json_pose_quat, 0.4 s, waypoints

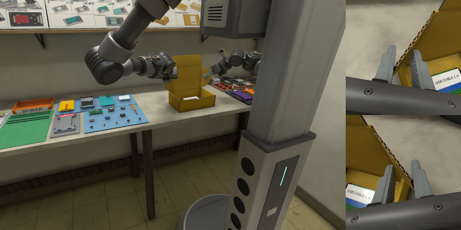R 500 -112 150, 72 35 -60, 44 -90 -1, 24. L 499 142 150, 72 -34 -60, -43 -90 1, 23. Base. Camera -502 547 463, 82 -36 -44, -40 -92 1
{"right": {"position": [0.500, -0.112, 0.150], "rotation": [0.105, -0.872, -0.197, -0.435], "gripper": 0.024}, "left": {"position": [0.499, 0.142, 0.150], "rotation": [0.101, 0.874, -0.195, 0.434], "gripper": 0.023}, "base": [0.000, 0.000, 0.000]}

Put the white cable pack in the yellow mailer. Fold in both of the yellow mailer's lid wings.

{"right": {"position": [0.483, -0.093, 0.150], "rotation": [0.032, -0.892, -0.060, -0.446], "gripper": 0.006}, "left": {"position": [0.483, 0.121, 0.151], "rotation": [0.028, 0.893, -0.054, 0.445], "gripper": 0.007}}
